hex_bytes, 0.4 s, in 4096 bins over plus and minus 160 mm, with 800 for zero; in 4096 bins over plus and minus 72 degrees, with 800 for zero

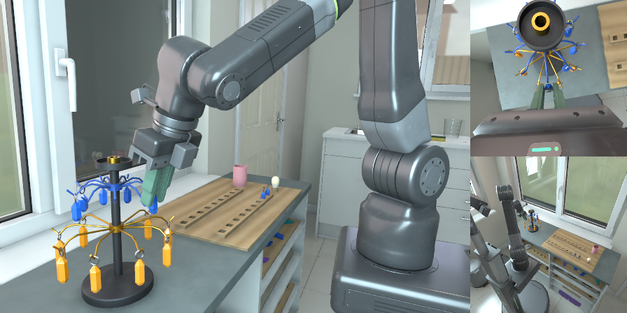R -132 177 525, -29 94 17, 50 0 87, 17. Base. Camera 381, 1 19 98, 100 -3 0

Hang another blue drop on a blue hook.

86A80A8E2800800800FF2800800800
